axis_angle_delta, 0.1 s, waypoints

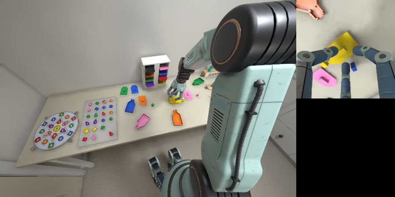R 397 -154 59, 2 5 -100, 100 6 2, 33, tips 0 -25 146, 21 12 146, -21 13 146. Base. Camera 49 182 612, 57 -22 -79, -37 -93 0

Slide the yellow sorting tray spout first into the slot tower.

position: 0.1 0.3 -0.1; rotation: -0.09 0.07 -0.99 16.5; gripper: 3.3; thumb: 0.0 0.0 0.0; index: 0.1 0.0 0.0; middle: 0.0 0.0 0.0
base: 0.0 -0.1 0.0
